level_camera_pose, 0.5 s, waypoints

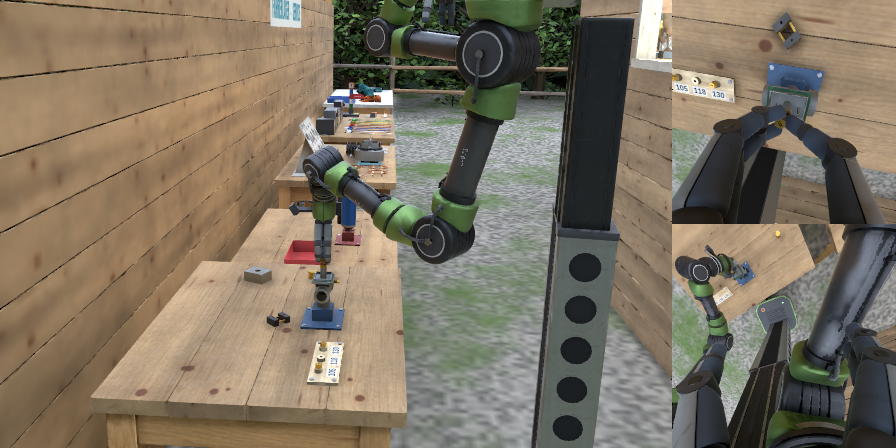R 247 -37 1784, -4 100 -1, 48 3 87, 126, tips 0 -75 146, 12 74 147, -12 74 147. L -25 526 1619, -1 99 -14, 3 14 99, 0, tips 0 9 145, 12 -6 146, -12 -9 147. Base. Camera 1544, 0 27 96, 100 -1 0
R562491696496600499548503587126t500500500i500500500m500500500 L494632655499599486503514599000t500500500i500500500m500500500 B500500500

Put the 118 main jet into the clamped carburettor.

L494631655t500495498i500503499m500505498 B500499500
